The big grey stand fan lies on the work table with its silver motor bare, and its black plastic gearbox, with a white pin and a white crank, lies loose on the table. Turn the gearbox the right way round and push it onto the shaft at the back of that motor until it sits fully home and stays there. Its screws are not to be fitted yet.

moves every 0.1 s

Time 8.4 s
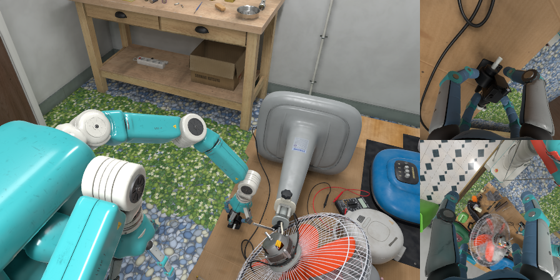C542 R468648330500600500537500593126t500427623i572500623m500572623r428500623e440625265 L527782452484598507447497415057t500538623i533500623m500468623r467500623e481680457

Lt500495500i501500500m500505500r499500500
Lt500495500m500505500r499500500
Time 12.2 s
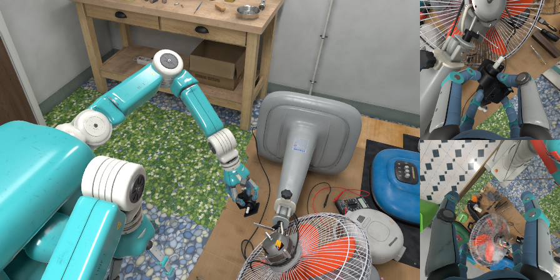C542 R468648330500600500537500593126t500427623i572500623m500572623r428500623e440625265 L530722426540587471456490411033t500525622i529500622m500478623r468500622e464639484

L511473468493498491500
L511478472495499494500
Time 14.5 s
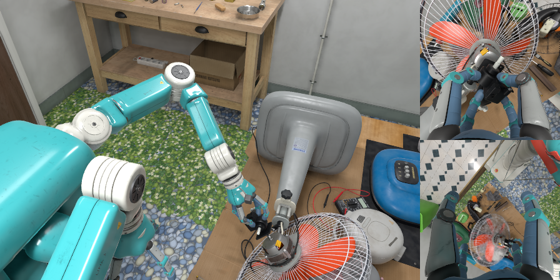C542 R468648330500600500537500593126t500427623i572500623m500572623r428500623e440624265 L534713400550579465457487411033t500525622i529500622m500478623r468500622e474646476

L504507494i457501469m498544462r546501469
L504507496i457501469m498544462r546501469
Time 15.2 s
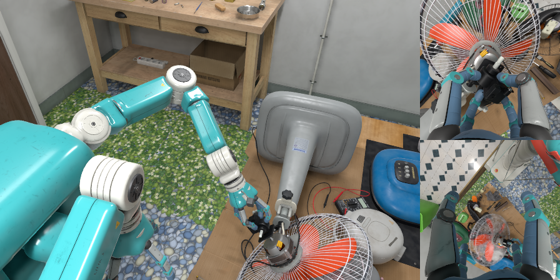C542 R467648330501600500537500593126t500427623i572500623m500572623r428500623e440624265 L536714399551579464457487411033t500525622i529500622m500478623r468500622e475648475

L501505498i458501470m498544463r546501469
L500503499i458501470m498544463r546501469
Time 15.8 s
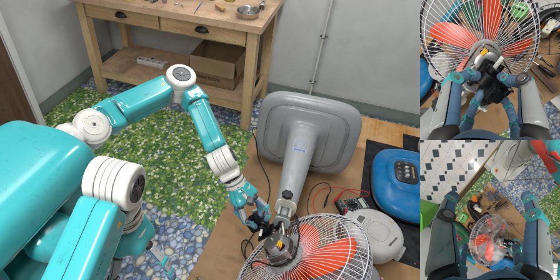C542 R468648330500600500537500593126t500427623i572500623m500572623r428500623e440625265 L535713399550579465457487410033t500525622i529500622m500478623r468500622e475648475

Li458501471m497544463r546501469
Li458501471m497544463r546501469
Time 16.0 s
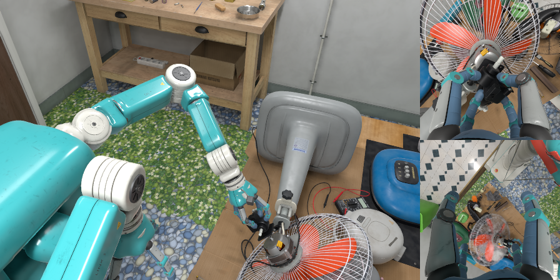C542 R468648330500600500537500593126t500427623i572500623m500572623r428500623e440624265 L535713399550579465457487410033t500525622i529500622m500478623r468500622e474647475

Li458501471m497544463r546501469
L499501498i458501470m497544463r546501468
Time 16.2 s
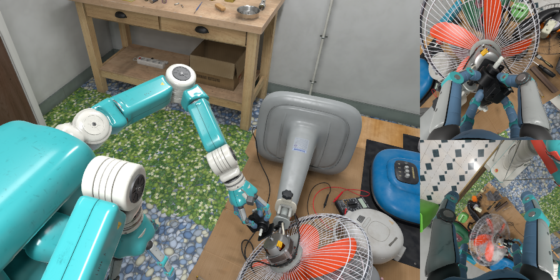C542 R468648330500600500537500593126t500427623i572500623m500572623r428500623e440624265 L536713399550579465457487410033t500525622i529500622m500478623r468500622e474647475

L500502498i458501470m497544463r546501468
L501504497i458501470m497544463r546501468
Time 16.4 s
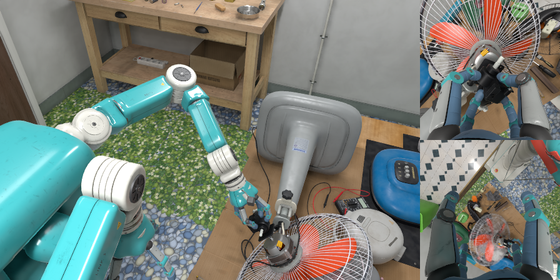C542 R468648330500600500537500593126t500427623i572500623m500572623r428500623e440624265 L536713399550579465457487410033t500525622i529500622m500478623r468500622e475648475

L502504497i458501470m497544463r547501468
L502504497i458501470m497544463r547501468
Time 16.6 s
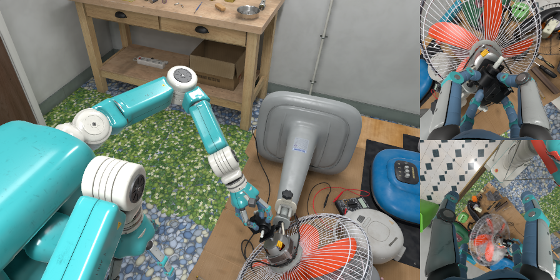C542 R468648330500600500537500593126t500427623i572500623m500572623r428500623e440624265 L537714399550579465457487410033t500525622i529500622m500478623r468500622e475648475

L501504497i458501470m497544463r547501468
L500503497i458501470m497544463r547501468
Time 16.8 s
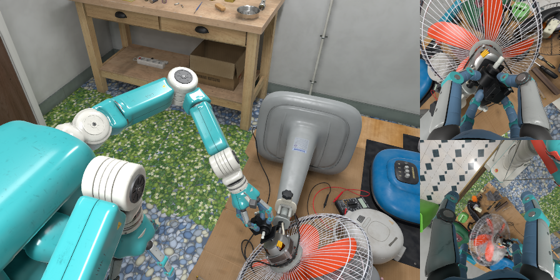C542 R468648330500600500537500593126t500427623i572500623m500572623r428500623e440624265 L537715398550579465457487411033t500525622i529500622m500478623r468500622e476649474

Li458501471m497544463r547501468
Li458501471m497544463r547501468
Li458501471m497544463r547501468
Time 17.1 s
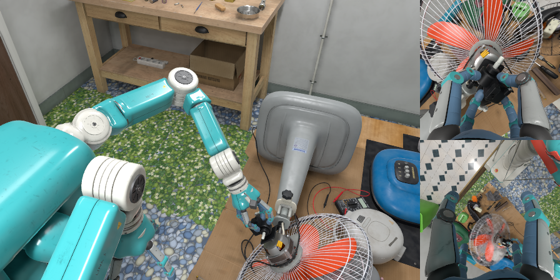C542 R468648330500600500537500593126t500427623i572500623m500572623r428500623e440624265 L538715398550579465457487410033t500525622i529500622m500478623r468500622e476649474

Li458501471m497544463r547501468
L500502498i458501471m497543463r547501468
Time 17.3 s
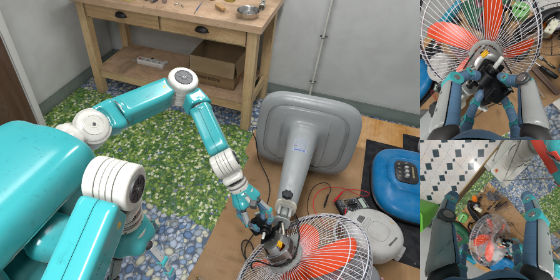C542 R468648330500600500537500593126t500427623i572500623m500572623r428500623e440624265 L538715398550579465457487410033t500525622i529500622m500478623r468500622e476649474

L502505496i458501471m497543463r547501468
L503507496i458501471m497543463r547501468
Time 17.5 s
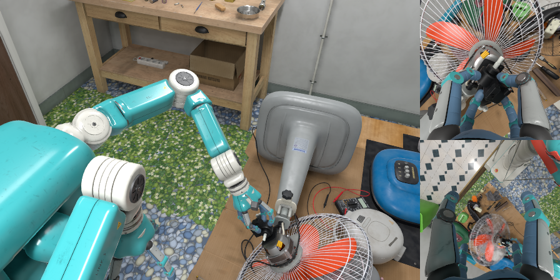C542 R468648330500600500537500593126t500427623i572500623m500572623r428500623e440624265 L539717397550579465457487411033t500525622i529500622m500478623r468500622e477650473

L502508497500500501500i458501471m497543463r547501468
L501508497i458501471m497543463r547501468
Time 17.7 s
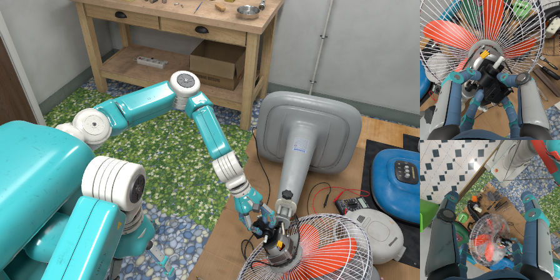C542 R468648330500600500537500593126t500427623i572500623m500572623r428500623e440624265 L540718397550579465458486410033t500525622i529500622m500478623r468500622e477651472

L499506497i458501471m497543463r547501468
L499507497501500501500i458501471m497543463r547501468
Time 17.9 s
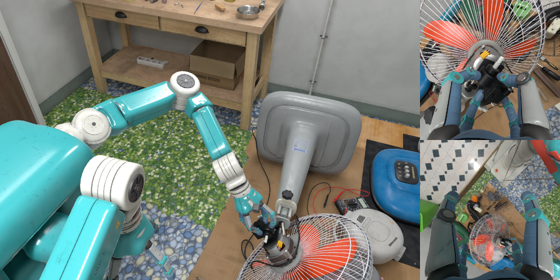C542 R467648330501600500537500593126t500427623i572500623m500572623r428500623e440624265 L540718397550579464458487410033t500525622i529500622m500478623r468500622e478652472

L500509497i458501471m497543463r547501468
L500511497i458501471m497543463r547501468
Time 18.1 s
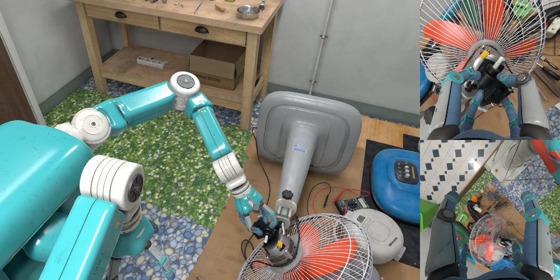C542 R467648330501600500537500593126t500427623i572500623m500572623r428500623e440624265 L540718397550579465457487410033t500525622i529500622m500478623r468500622e478652472

L500513496501500502500i457500470m500544462r546500469
L501515496
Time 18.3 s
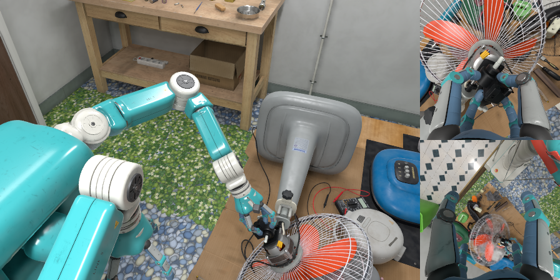C542 R467648330501600500537500593126t500427623i572500623m500572623r428500623e440624265 L540718397550579465458487410033t500525622i529500621m500478623r468500622e478652472

L501517496
L501518496
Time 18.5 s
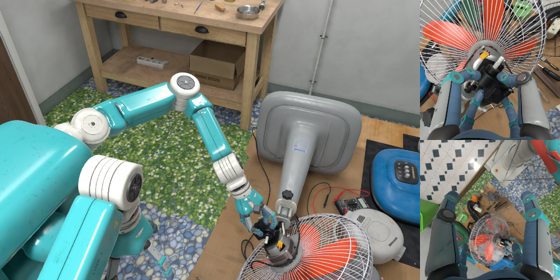C542 R467648330501600500537500593126t500427623i572500623m500572623r428500623e440625265 L541719396550579464457486411033t500525622i530500621m500478623r469500622e478653472

L500516497502500503500
hold
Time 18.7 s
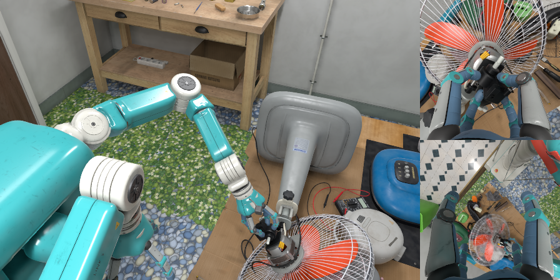C542 R467648330501600500537500593126t500427623i572500623m500572623r428500623e440625265 L541719396550579464457487411033t500525622i530500621m500478623r469500622e479653471

hold
hold
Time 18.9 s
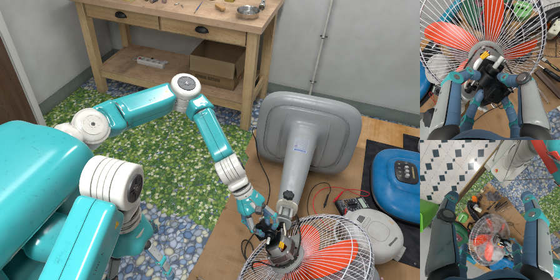C542 R467648330501600500537500593126t500427623i572500623m500572623r428500623e440625265 L541719396550579464457487411033t500525622i530500621m500478623r469500622e479653471

L496512499502500502500
L497508499501500501500
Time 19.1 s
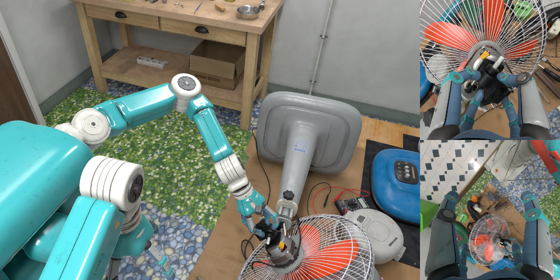C542 R467648330501600500537500593126t500427623i572500623m500572623r428500623e440625265 L541719396550579465458487410033t500525622i530500621m500478623r469500622e479653471

L497504499
L497501499500500500500
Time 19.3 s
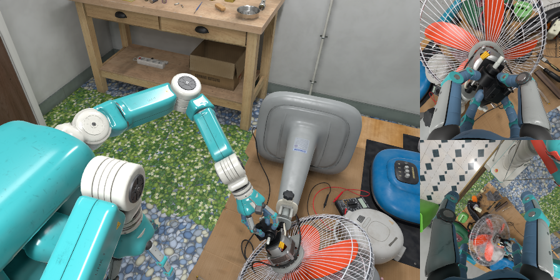C542 R468648330500600500537500593126t500427623i572500623m500572623r428500623e440625265 L541719396550579464458486410033t500525622i529500621m500478623r469500622e478653471

L497500499
L496499500
hold
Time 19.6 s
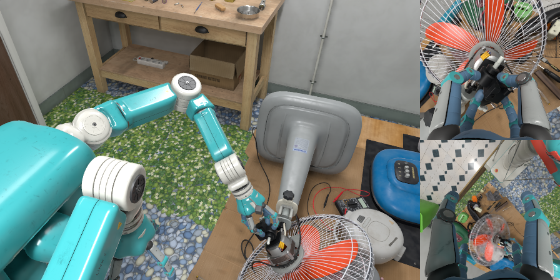C542 R468648330500600500537500593126t500427623i572500623m500572623r428500623e440624265 L541719396550579464458486410033t500525622i529500622m500478623r469500622e478653471

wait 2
L496500499t500481491i475500489m500527485r527500489
L497501499t500499500i499500500m500501500r501500500
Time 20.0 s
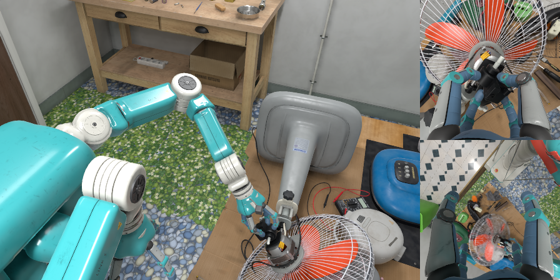C542 R468648330500600500537500593126t500427623i572500623m500572623r428500623e440624265 L541718396550579464458487410034t500525622i530500622m500478623r468500622e478653471

Lt500501500i501500500m500499500r499500500
L497502499t500502500i502500500m500498500r498500500
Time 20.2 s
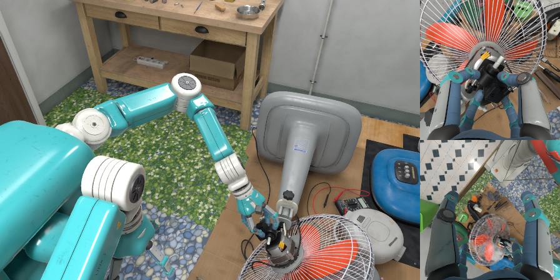C542 R468648330500600500537500593126t500427623i572500623m500572623r428500623e440624265 L541718396550579464458487410037t500527623i532500622m500476624r466500622e478653471

Lt500503500i502500500m500497500r498500500
Lt500508500i507500500m500488500r493500500
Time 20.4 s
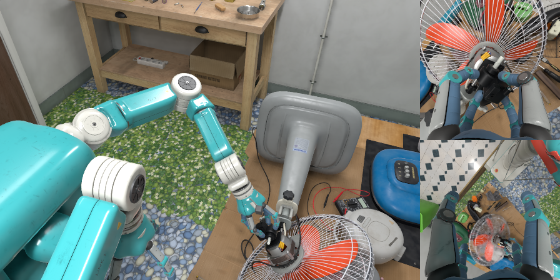C542 R468648330500600500537500593126t500427623i572500623m500572623r428500623e440624265 L542718396551579464457487410039t500528623i533500622m500476623r465500622e478653471

Lt500511500i510500500m500481499r491500500
Li507500501m500480499r494500501
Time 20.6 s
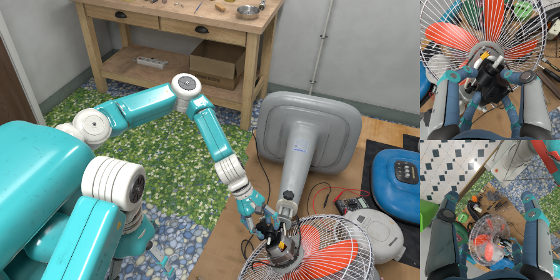C542 R468648330500600500537500593126t500427623i572500623m500572623r428500623e440624265 L541719396550579464458487410054t500535623i538500622m500467623r461500622e478653471

Li502500501m500486499r499500501
L498499499t500505500i503500500m500495500r499500500
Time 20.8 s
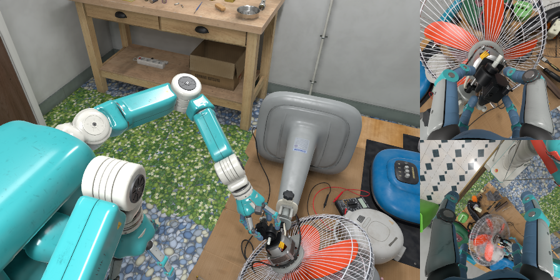C542 R468648330500600500537500593126t500427623i572500623m500572623r428500623e440624265 L541719396550579464458487410069t500539623i541500623m500456623r458500623e478653471

L495494501t500512500i510500500m500492500r491500500
L491489503t500512501i511500500m500493501r490500500
